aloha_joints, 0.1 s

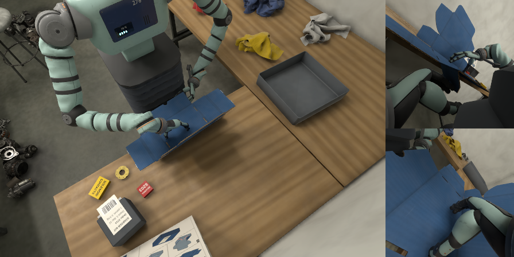R joints 25 29 -44 102 75 -73 -17, 372 -43 853, 10 1 -100, 11 99 3, 81, tips 12 -9 102, 18 89 104, 4 89 105. L joints 6 44 -80 90 32 51 53, 201 64 816, -1 -100 -4, -100 1 0, 29, tips 13 -17 105, 18 -57 104, 4 -61 105. Torso joints 339. Base. Camera 791 -159 1710, -41 19 -89, 53 84 -6
[0.106, 0.762, -1.390, 1.575, 0.554, 0.890, 0.921, 0.36, 0.013, -0.017, 0.105, 0.018, -0.057, 0.104, 0.004, -0.061, 0.105, 0.441, 0.506, -0.760, 1.779, 1.309, -1.269, -0.305, 1.00, 0.012, -0.009, 0.102, 0.018, 0.089, 0.104, 0.004, 0.089, 0.105, 0.339, 0.000, 0.000, 0.000]

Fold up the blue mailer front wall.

[0.111, 0.760, -1.385, 1.581, 0.563, 0.880, 0.920, 0.48, 0.013, -0.018, 0.104, 0.021, -0.077, 0.106, 0.004, -0.061, 0.105, 0.436, 0.493, -0.769, 1.751, 1.288, -1.261, -0.308, 1.00, 0.019, -0.006, 0.103, 0.018, 0.090, 0.104, 0.001, 0.093, 0.105, 0.339, 0.000, 0.000, 0.000]
